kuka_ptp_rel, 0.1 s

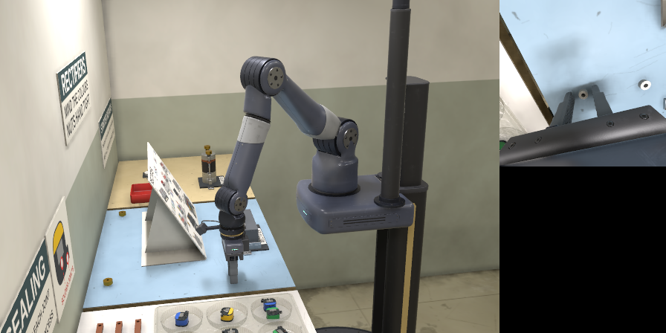R joints -32 58 95 -1 25 33, 417 222 13, 2 0 -100, 0 -100 0, 34. Torso joints 581. Base. Camera 560 1570 771, -14 -94 -31, -99 15 -2

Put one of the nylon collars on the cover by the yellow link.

PTP_REL {A1 -0.02, A2 0.01, A3 -0.05, A4 -0.04, A5 0.07, A6 0.06}
GRIP(0.2)
